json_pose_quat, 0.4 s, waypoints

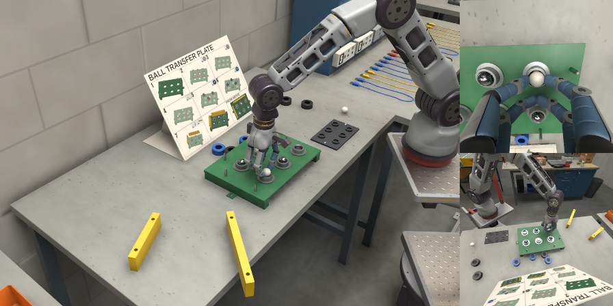R 859 189 68, -1 0 -100, 60 80 0, 20, tips 18 -17 147, 18 19 146, -18 6 142, -18 -7 142. Base. Camera 925 1269 892, 2 -81 -58, -100 -3 1
{"arm": {"position": [0.859, 0.189, 0.068], "rotation": [0.003, -0.318, -0.948, 0.000], "gripper": 0.020, "thumb": [0.018, -0.017, 0.147], "index": [0.018, 0.019, 0.146], "middle": [-0.018, 0.006, 0.142], "ring": [-0.018, -0.007, 0.142]}, "base": [0.000, 0.000, 0.000]}

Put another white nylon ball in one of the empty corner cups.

{"arm": {"gripper": 0.024, "thumb": [0.018, -0.019, 0.147], "index": [0.018, 0.022, 0.147], "middle": [-0.018, 0.009, 0.143], "ring": [-0.018, -0.009, 0.143]}}
